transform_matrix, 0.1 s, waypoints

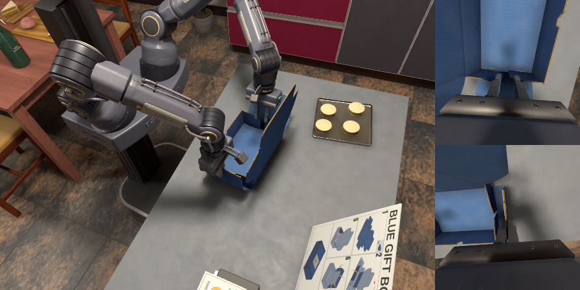R 520 -176 967, 0 4 -100, -2 -100 -4, 2. L 524 110 928, 0 -10 -99, -100 1 -1, 27. Base. Camera 830 -576 1759, -37 48 -79, 86 50 -10
right matrix: 1.000 -0.021 0.000 0.520 -0.021 -0.999 0.035 -0.176 0.000 -0.035 -0.999 0.967; gripper: 0.002
left matrix: -0.015 -1.000 0.004 0.524 -0.994 0.015 -0.105 0.110 0.105 -0.006 -0.994 0.928; gripper: 0.027
base: 0.000 0.000 0.000

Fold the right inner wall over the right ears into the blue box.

right matrix: 1.000 -0.015 -0.002 0.520 -0.015 -0.999 0.031 -0.185 -0.002 -0.031 -1.000 0.971; gripper: 0.022
left matrix: -0.010 -1.000 -0.004 0.524 -0.994 0.010 -0.112 0.110 0.112 0.003 -0.994 0.912
